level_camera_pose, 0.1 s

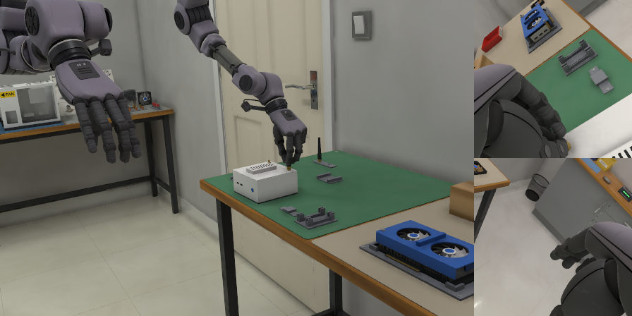R -210 172 754, 0 100 0, 68 0 -74, 96, tips 15 -12 123, 26 105 124, 5 106 125, -16 106 122, -40 102 103. L 115 374 1333, 0 100 0, -53 0 85, 4, tips 15 -37 124, 21 -55 124, 5 -57 125, -12 -43 56, -28 -40 51. Base. Camera 475, -2 26 96, 100 7 0
R447543439500600500568500426096t500500500i500500500m500500500r500500500l500500500 L529594583500600500447500585004t500500500i500500500m500500500r500500500l500500500 B500500500

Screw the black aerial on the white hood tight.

R448543439 L529594583499600500475500597000t499486495i500505498m500509496
